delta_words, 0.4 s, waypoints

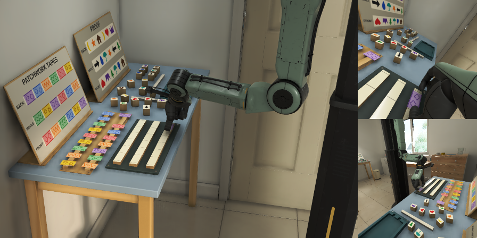R -12 742 1491, -16 99 6, 20 -3 98, 27, tips 22 25 128, 22 89 130, 8 53 85, -14 49 75. Base. Camera 1565, 1 43 90, 100 -3 0

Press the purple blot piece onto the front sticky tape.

R right 1 away 1 tipright 1 close 1t500501500i500499500m500500504r500499504 B500500500
